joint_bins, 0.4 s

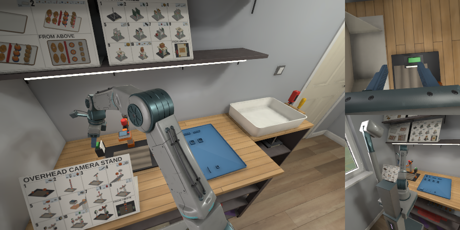R joints -19 37 16 78 8 56 -62, 579 360 268, 2 34 -94, 100 -2 1, 61. Torso joints 608. Base. Camera 7 125 774, 77 -24 -59, -30 -96 0

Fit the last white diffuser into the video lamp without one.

148 106 147 147 156 120 112 141 128 128 128 128
